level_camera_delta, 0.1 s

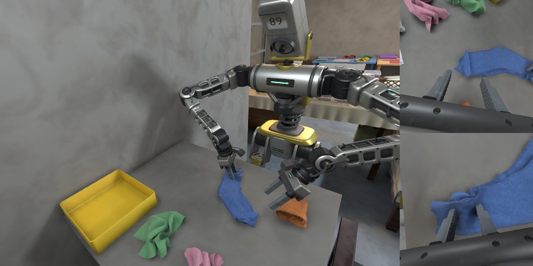R 110 616 747, 26 96 -5, -41 7 -91, 37. L 200 523 492, -67 74 4, 5 0 100, 56. Base. Camera 637, -4 45 89, 100 8 0

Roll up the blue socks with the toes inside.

R499501497500500500498 L500500500 B500500500
